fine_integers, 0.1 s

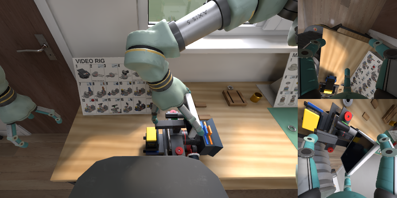R 353 -99 269, 1 -45 -89, 3 -89 45, 142, tips 0 -85 145, 74 43 145, -75 43 145. L 358 399 190, 0 0 -100, 64 76 0, 119, tips 0 67 146, 58 -34 147, -58 -34 147. Base. Head -1 49. Camera 103 2 629, 66 -1 -76, -1 -100 0
35269,-9949,26923,26789,371,61,14210,0,-8526,14487,7397,4305,14502,-7459,4337,14454,35799,39857,18972,10765,29455,-30,11863,0,6714,14638,5838,-3399,14675,-5810,-3386,14671,0,0,0,-95,8527

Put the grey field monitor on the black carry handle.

35207,-9082,28623,26789,366,62,14210,0,-8499,14560,7383,4349,14465,-7479,4334,14442,35790,39857,18978,10767,29455,-18,11888,0,6723,14634,5885,-3412,14640,-5856,-3436,14637,0,15,2,-92,8526
